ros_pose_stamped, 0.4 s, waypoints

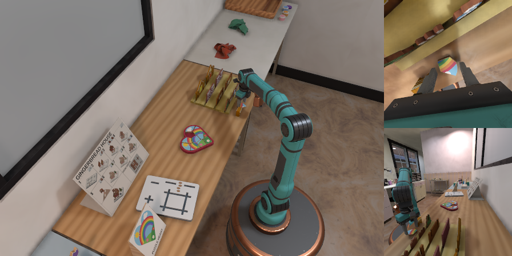R 303 -541 34, 0 0 -100, -56 -83 0, 55. Base. Camera 454 975 1453, 7 -66 -75, -99 -12 1
pose: {position: {x: 0.3028, y: -0.5408, z: 0.0336}, orientation: {x: -0.957, y: 0.290, z: -0.001, w: 0.002}}
gripper: {position: 0.0549}
base: {forward: 0.0000, left: 0.0000, turn_left: 0.000}

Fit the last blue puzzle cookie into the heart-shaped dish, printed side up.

pose: {position: {x: 0.3027, y: -0.5414, z: 0.0205}, orientation: {x: -0.957, y: 0.290, z: 0.000, w: 0.002}}
